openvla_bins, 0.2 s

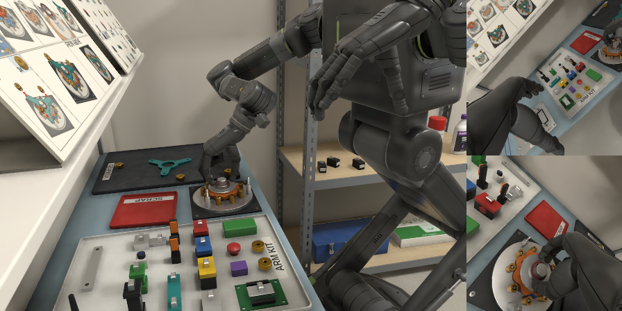R -30 59 902, 4 92 38, -98 11 -18, 38, tips 15 19 124, 24 72 125, 7 72 125, -10 42 58, -22 41 53. L 177 -68 499, 5 92 38, 100 -3 -4, 96, tips 15 12 123, 21 -106 124, 4 -106 125, -13 -107 122, -28 -104 102. Base. Camera 1185, -4 -93 -38

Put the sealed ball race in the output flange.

128 119 124 128 128 128 118 128 127 128 128 131 128 128 132 128 128 128 130 128 128 130 128 128 128 128 128 128 255 128 128 128 128 128 128 128 128 128 128 128 128 128 128 128 128 128 128
